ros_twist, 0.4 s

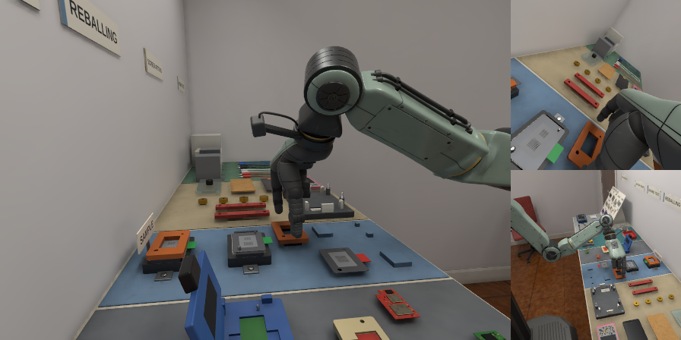R 603 -161 47, 1 0 -100, -4 -100 0, 64, tips 19 0 149, 19 113 150, 8 52 89, -13 48 80. Base. Camera 764 299 234, -21 -96 -20, -98 22 -2

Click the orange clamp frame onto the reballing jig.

twist: {linear: {x: -0.011, y: -0.006, z: 0.000}, angular: {x: -0.01, y: 0.01, z: -0.15}}
gripper: {position: 0.063}
thumb: {thumb_x: 0.000, thumb_y: 0.000, thumb_z: 0.000}
index: {index_x: 0.000, index_y: 0.000, index_z: 0.000}
middle: {middle_x: 0.000, middle_y: 0.000, middle_z: 0.000}
ring: {ring_x: 0.000, ring_y: 0.000, ring_z: 0.000}
cmd_vel: {linear: {x: 0.000, y: 0.000}, angular: {z: 0.000}}
